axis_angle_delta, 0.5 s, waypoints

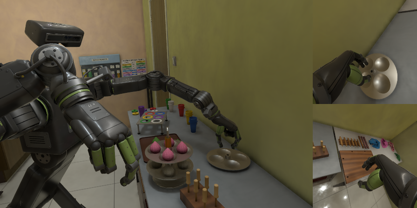R 422 -363 271, 0 1 -100, 94 -34 0, 43, tips 15 17 125, 24 76 125, 6 76 125, -10 40 66, -22 39 59. L 679 158 75, -1 0 -100, -100 -1 1, 33, tips 15 -23 125, 24 -71 125, 6 -71 126, -10 -40 66, -21 -39 59. Base. Camera 582 -655 479, -24 94 -25, 97 23 -7

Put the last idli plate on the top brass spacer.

right position: -0.1 0.0 0.0; rotation: 0.94 -0.01 0.34 0.1; gripper: 4.4; thumb: 0.0 0.1 0.0; index: 0.0 0.0 0.0; middle: 0.0 0.0 0.0; ring: 0.0 0.0 0.0; little: 0.0 0.0 -0.1
left position: 0.4 -0.1 -4.7; rotation: -0.53 -0.85 0.03 0.7; thumb: 0.0 0.0 0.0; index: 0.0 0.0 0.0; middle: 0.0 0.0 0.0; ring: 0.0 0.0 0.0; little: 0.0 0.0 0.0
base: 0.0 0.0 0.0
